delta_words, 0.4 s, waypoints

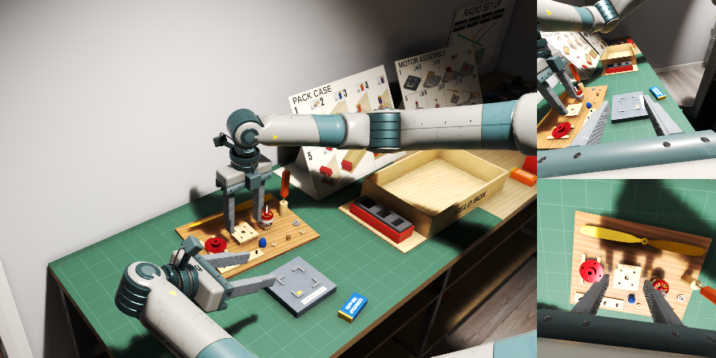R -25 777 970, 1 100 0, 79 0 61, 70. L 7 698 724, 71 37 60, 65 0 -76, 70. Base. Camera 835, 3 56 83, 100 -5 0

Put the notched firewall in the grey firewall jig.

R down 27 away 2 L right 0 B500500500
